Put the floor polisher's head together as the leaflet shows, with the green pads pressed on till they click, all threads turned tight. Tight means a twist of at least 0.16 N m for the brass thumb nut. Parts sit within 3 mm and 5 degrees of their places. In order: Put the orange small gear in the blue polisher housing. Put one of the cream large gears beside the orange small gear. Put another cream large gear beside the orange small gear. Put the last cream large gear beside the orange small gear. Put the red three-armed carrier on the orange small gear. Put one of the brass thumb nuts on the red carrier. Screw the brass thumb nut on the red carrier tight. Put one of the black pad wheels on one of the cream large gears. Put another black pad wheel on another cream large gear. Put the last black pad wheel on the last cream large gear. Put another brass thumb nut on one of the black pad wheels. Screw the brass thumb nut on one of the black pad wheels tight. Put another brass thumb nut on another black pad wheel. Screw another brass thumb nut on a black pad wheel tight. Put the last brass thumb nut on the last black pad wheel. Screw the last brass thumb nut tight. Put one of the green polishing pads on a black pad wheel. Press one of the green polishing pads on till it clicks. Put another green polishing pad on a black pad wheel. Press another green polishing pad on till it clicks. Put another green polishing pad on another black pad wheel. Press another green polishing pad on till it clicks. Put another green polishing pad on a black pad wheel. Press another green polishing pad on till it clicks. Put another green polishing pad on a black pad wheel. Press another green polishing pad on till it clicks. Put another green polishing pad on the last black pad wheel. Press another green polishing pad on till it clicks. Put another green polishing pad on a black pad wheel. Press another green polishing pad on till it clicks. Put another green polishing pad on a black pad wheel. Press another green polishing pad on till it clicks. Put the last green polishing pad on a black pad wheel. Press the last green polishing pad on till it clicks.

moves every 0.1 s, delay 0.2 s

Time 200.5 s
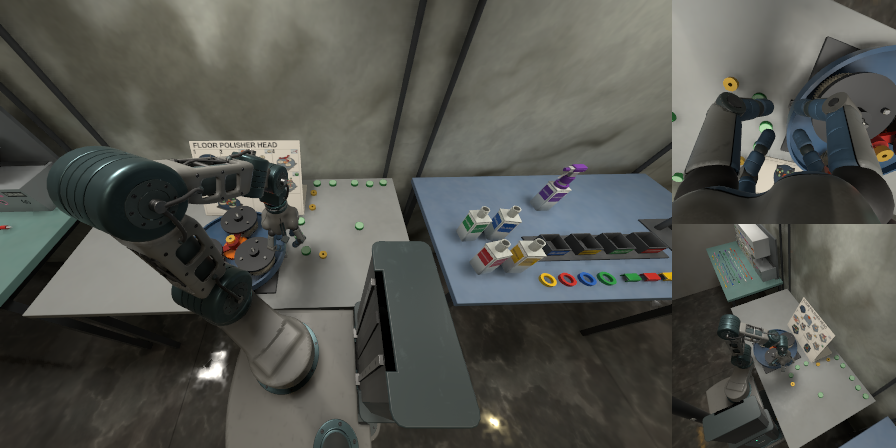C552 R466653351499600500406499533044t500468658i531500658m500532658r469500658e442546301 E410552

R539522506501467500500
R536523505501470500500
R525521503500476499500
R514517502500482499500
R505510501
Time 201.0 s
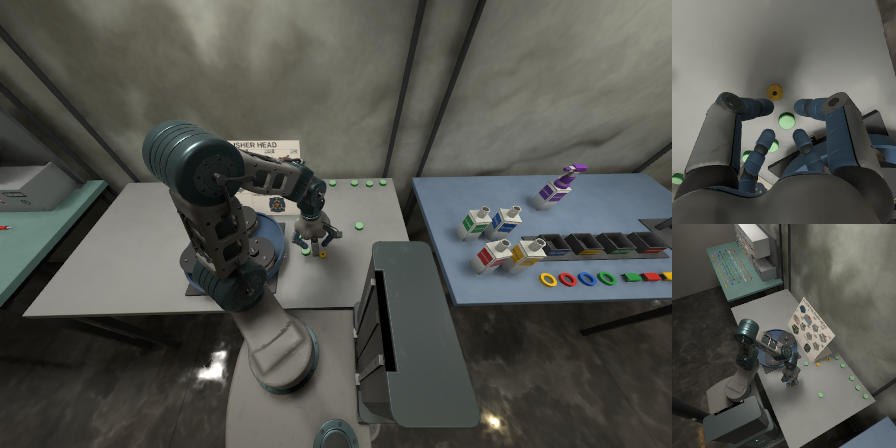C552 R487665354499600500403499476044t500468658i531500658m500532658r469500658e457548316 E410552

R502503500501497499500
hold
R499499500500500500500
hold
R500500500
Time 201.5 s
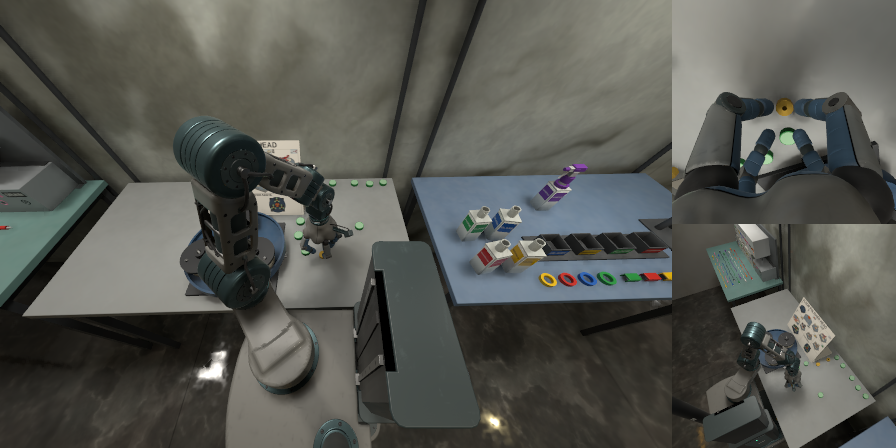C552 R489668354500600500407500464044t500468658i531500658m500532658r469500658e459549318 E410552

hold
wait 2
R501509499
R502518498
R502522499
R500520500
